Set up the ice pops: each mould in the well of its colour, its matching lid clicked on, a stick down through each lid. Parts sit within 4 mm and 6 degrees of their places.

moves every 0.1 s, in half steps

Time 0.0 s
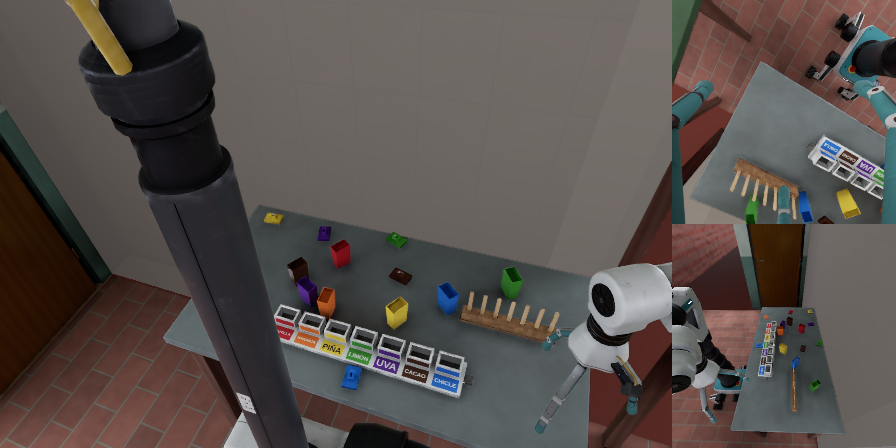C544 R589712355500600500407500535175t500404700i583548700m417548700e611647269

R496498502
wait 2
R496502502502498502500
R498506504504498504500
R496510506504496508500
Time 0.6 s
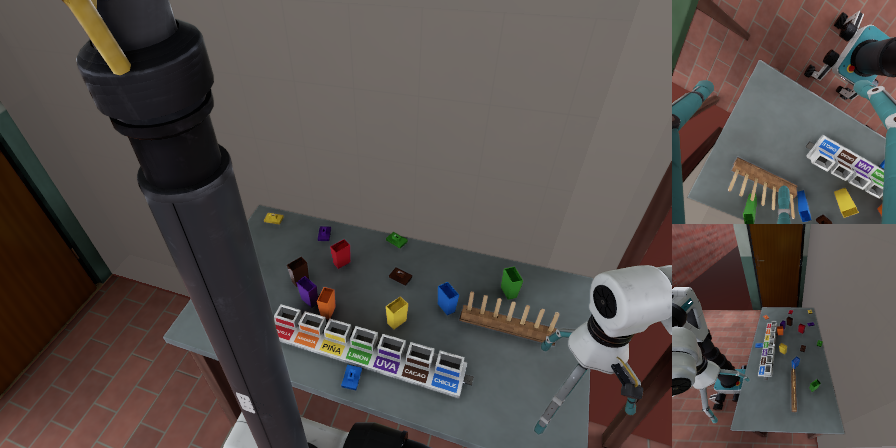C544 R589712355498600501406498535175t500404700i583548700m417548700e611649269

R495514510505496510500
R491518514505494512500
R489522519507490512500e512564501
R484526525509488515500e512568507
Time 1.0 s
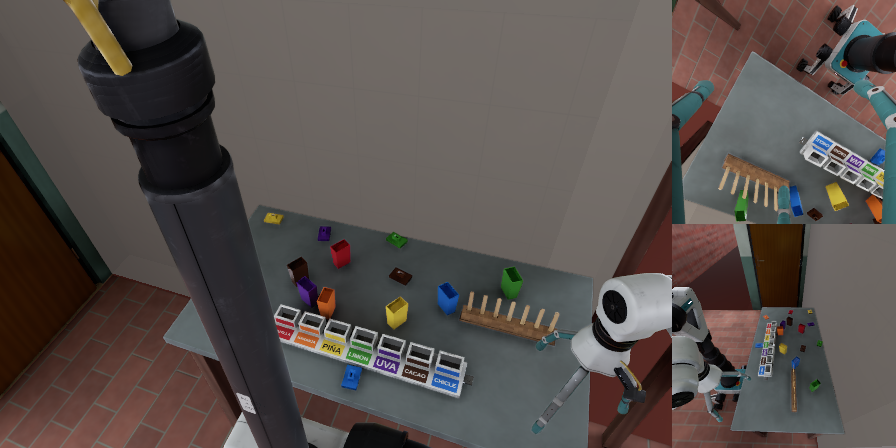C544 R588716357491600504405490531175t500404700i583548700m417548700e613657269

R480528533509484515500e515578517
R472530540509480517500e514578527
R463530548509476517500
R457528556511472517500e513564547
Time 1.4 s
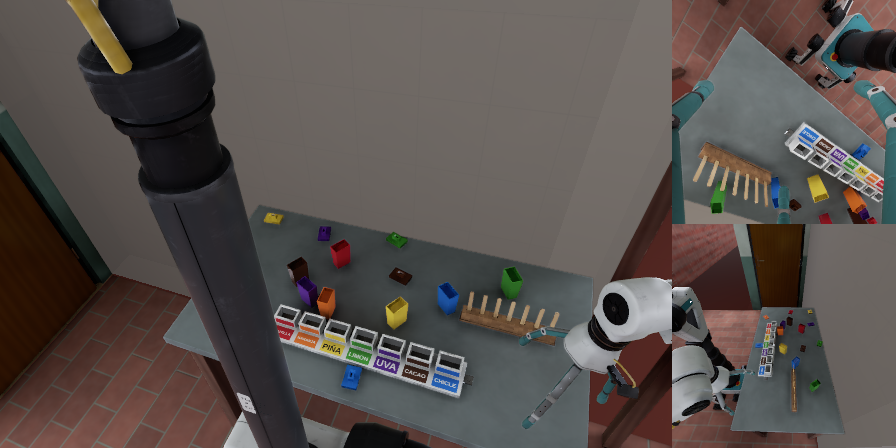C544 R583721363481598508404480519175t500404700i583548700m417548700e616672274

R448526563511468515500e511556559
R440522569511464513500e510542569
R432518572512460509500e509542583
R428514574510458507500e506538595
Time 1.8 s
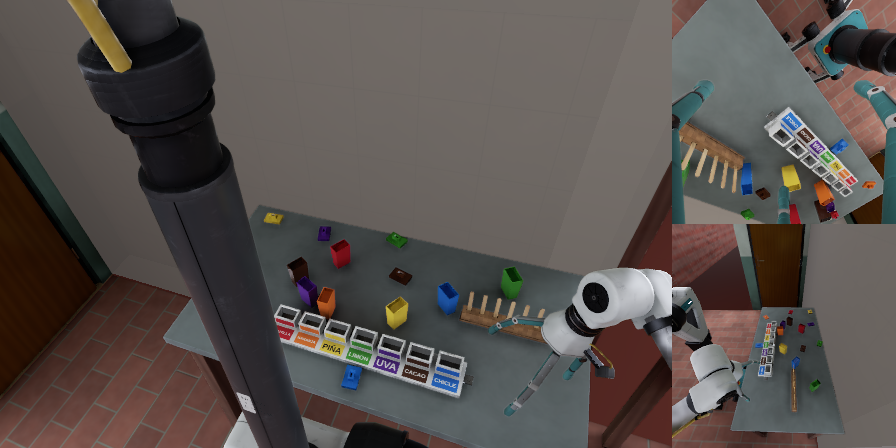C544 R573725375472596509404473498175t500404700i583548700m417548700e618682286

R423508576510454503500e504528602
R420502573510452499500e502510604
R420500571508452494500e498496610
R420494565509452490500e494484610
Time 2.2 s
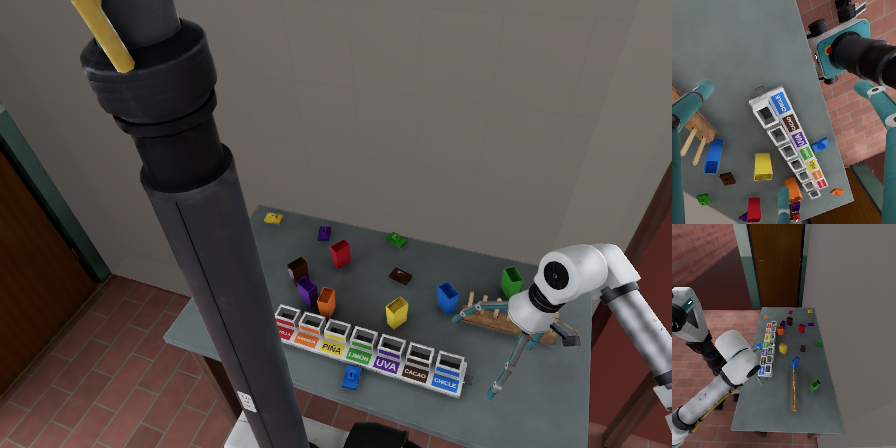C544 R561726387471596505408474471175t500404700i583548700m417548700e618686305

R424492562507454488500e487474611
R431488556505454484500e486464603
R437488550505456482500e482454597
R445486543505460480500e481450585
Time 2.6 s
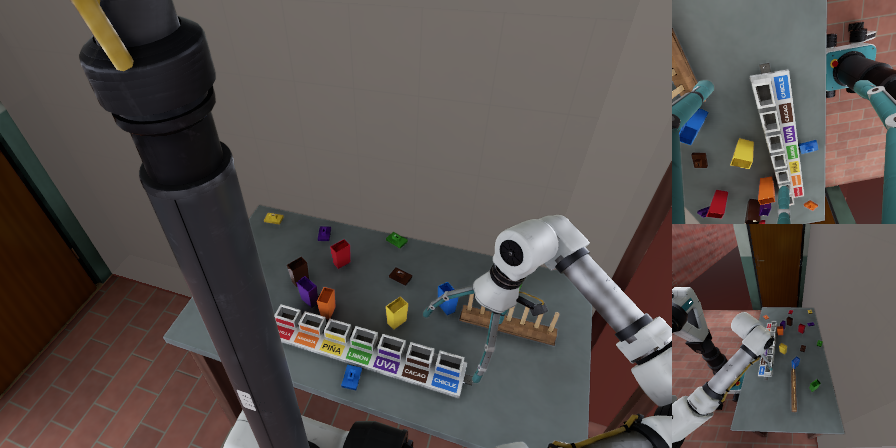C544 R551725396479598501417482448175t500404700i583548700m417548700e616681324

R452486537503464478500e479444577
R460484532503468478500e478444567
R468486528503470478500e477442559
R475488525501476480500e481450545
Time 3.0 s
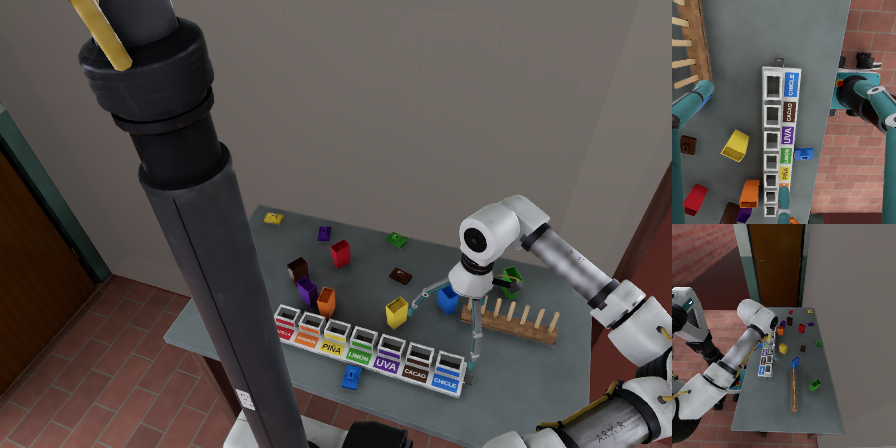C544 R545723401490600500426493433175t500404700i583548700m417548700e612672337

R481488519501480482500e482454537
R487490513501484484500e486464525
R489490509501488488500e489476519
R494494506500492492500e493484512
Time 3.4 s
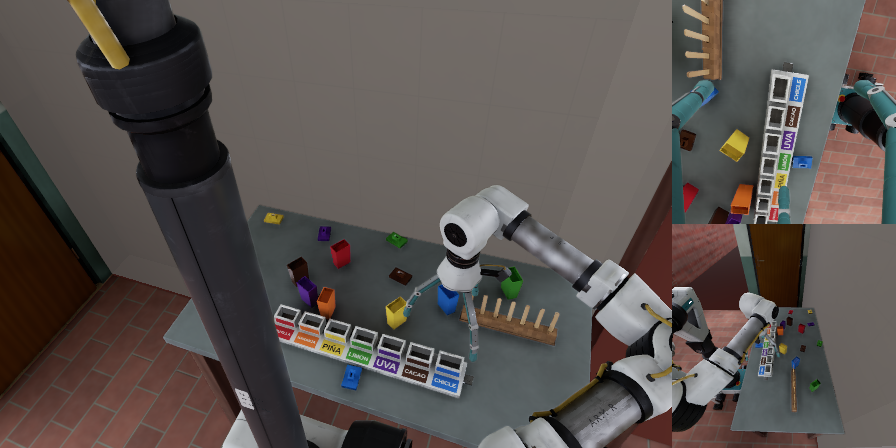C544 R544722404499600500432499426175t500404700i583548700m417548700e608665344

hold
hold
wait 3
R496496498
R494496498
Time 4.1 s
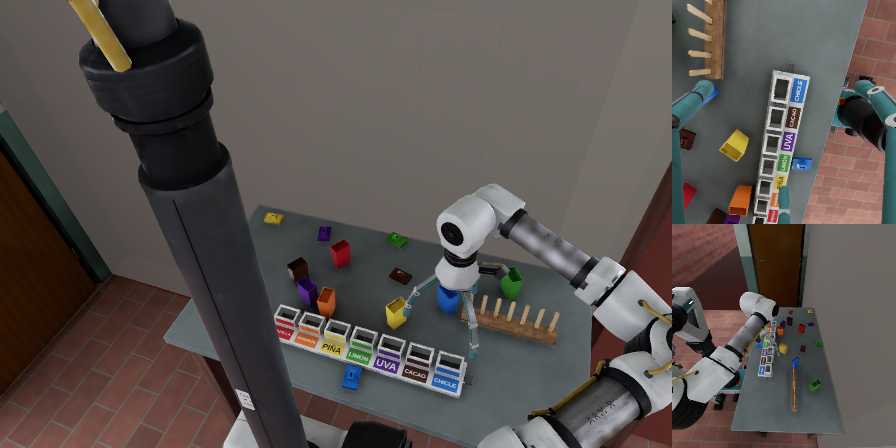C544 R544722404500600500433500426175t500404700i583548700m417548700e608664345

hold
R494496498
hold
hold
R499496512500504500500t500504500i496498500m504498500
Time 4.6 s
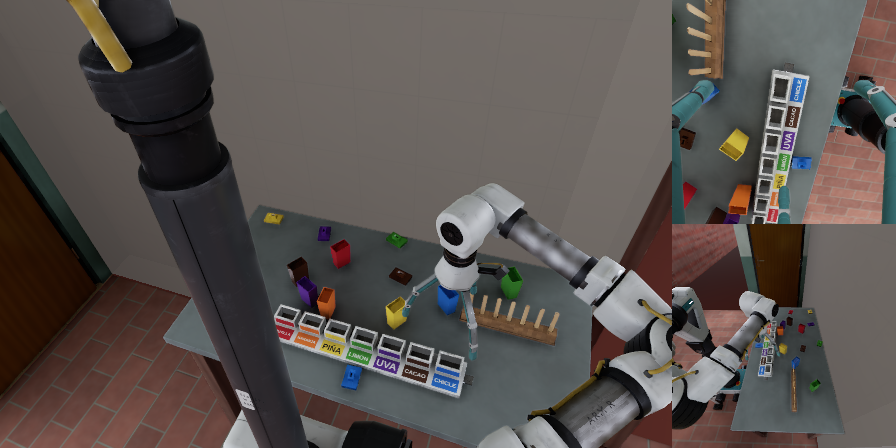C544 R544722404500600500433500426175t500404700i583548700m417548700e608663345

R502498528500510500500t500510500i492495500m509495500
R507510554500514500500t500512500i490494500m510494500
R511526577500518500500t500511500i490495500m509494500
R514542597502520498500t500511500i490495500m509495500
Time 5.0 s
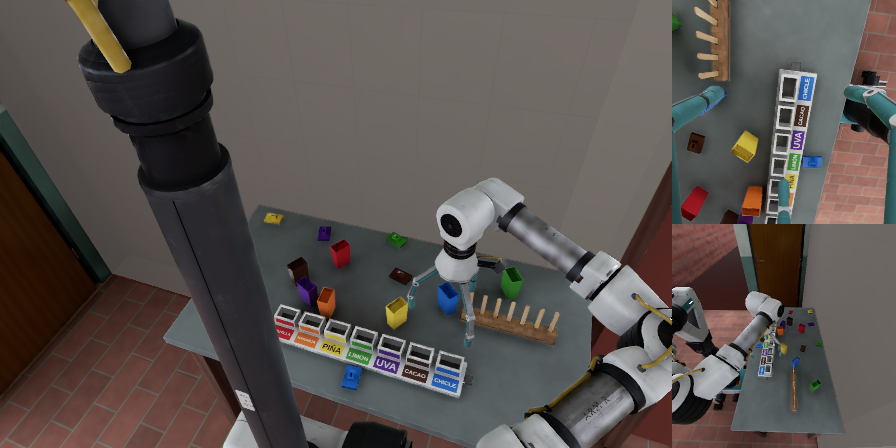C544 R545723411499600499428499430152t500418700i571541700m429541700e606664349

R518554609502520498500t500511500i491495500m510495500
R517562613502520498500t500511500i491494500m510495500
R519568613502520500500t500511500i491494500m509494500
R520572609502520500500t500511500i491494500m509494500
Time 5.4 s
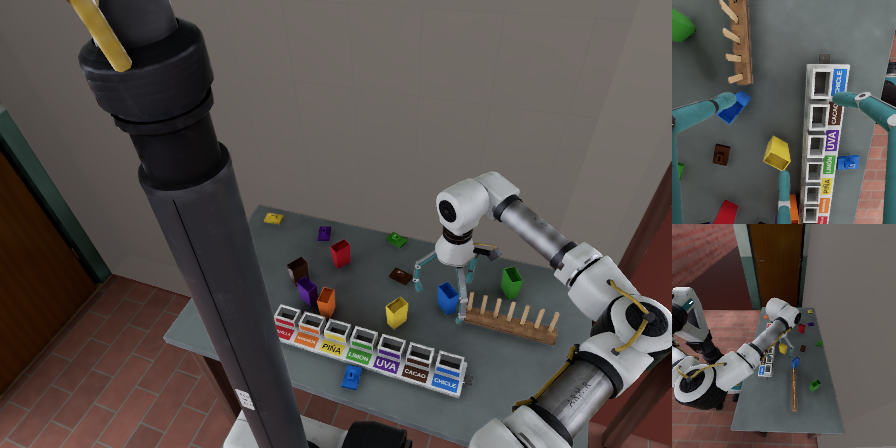C544 R548733429500600499421499439123t500433700i559534700m441534700e600668358

R518574605502520498500t500511500i490495500m510494500
R515574593502520498500t500511500i490495500m510495500
R512572577502520498500t500511500i490494500m510495500
R507562554504520498500t500511500i490494500m510494500
